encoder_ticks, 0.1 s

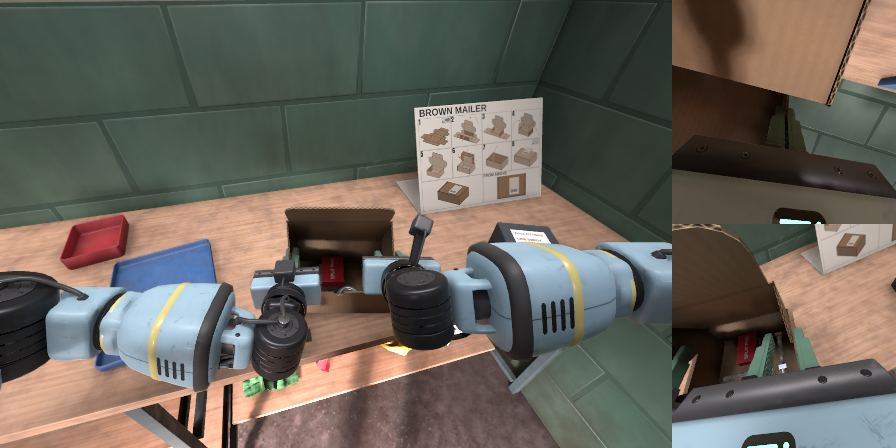R joints 105 31 -102 122 -162 88 101, 540 -97 135, 86 -1 -51, -1 -100 0, 28. L joints 93 26 -104 113 -12 -91 106, 568 88 112, 98 5 -20, -6 100 -4, 2. Torso joints 452. Base. Head 0 40. Camera 172 0 527, 77 0 -64, 0 -100 0
3244,2401,887,3438,210,3044,3191,28,3106,2349,864,3328,1910,1014,3255,2,452,0,0,2048,2049,2504

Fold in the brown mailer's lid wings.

3298,2455,889,3511,285,3023,3116,36,3106,2348,862,3327,1908,1015,3254,0,452,0,0,2048,2050,2503
